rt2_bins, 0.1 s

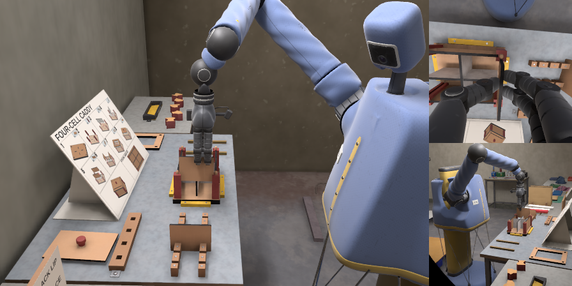R 571 3 162, 1 4 -100, -14 99 4, 0, tips 0 -11 176, 15 11 177, -15 11 178. Base. Camera 392 976 671, 13 -90 -42, -99 -15 1

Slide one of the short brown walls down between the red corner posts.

0 128 128 119 128 128 128 255 128 128 128 128 128 128 128 128 128 128 128 128
